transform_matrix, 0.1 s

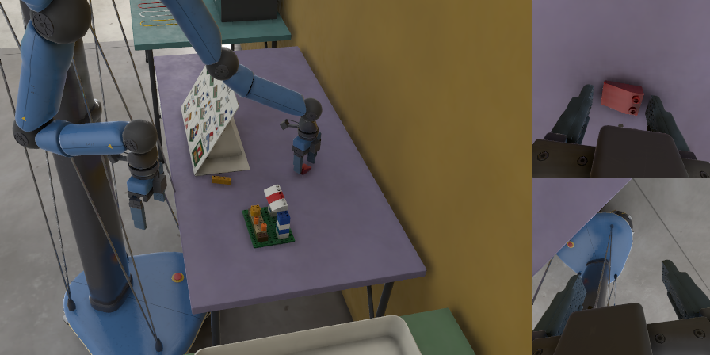R 229 -231 1024, 0 0 -100, 0 -100 0, 94. L 494 365 788, 0 1 -100, -41 -91 -1, 65. Base. Camera 752 -1089 1969, -20 74 -65, 96 29 4
right matrix: 1.000 0.000 0.000 0.229 0.000 -1.000 0.000 -0.231 0.000 0.000 -1.000 1.024; gripper: 0.094
left matrix: 0.911 -0.413 0.002 0.494 -0.413 -0.911 0.009 0.365 -0.002 -0.009 -1.000 0.788; gripper: 0.065
base: 0.000 0.000 0.000

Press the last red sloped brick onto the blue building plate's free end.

left matrix: 0.909 -0.418 0.003 0.494 -0.418 -0.908 0.010 0.365 -0.001 -0.010 -1.000 0.776
base: 0.000 0.000 0.001
